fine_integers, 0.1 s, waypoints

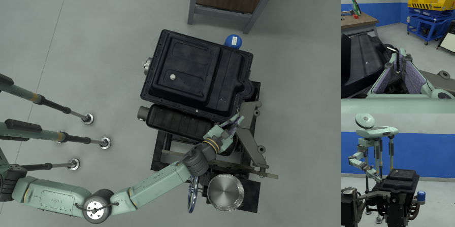R 514 831 1018, -15 93 -32, 99 16 -1, 4. Camera 476 552 1885, -14 9 -99, 56 83 0
51404,83054,101842,-13128,-15304,-9323,378

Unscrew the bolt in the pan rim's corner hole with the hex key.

51406,83052,101642,-12507,-15689,-8881,0
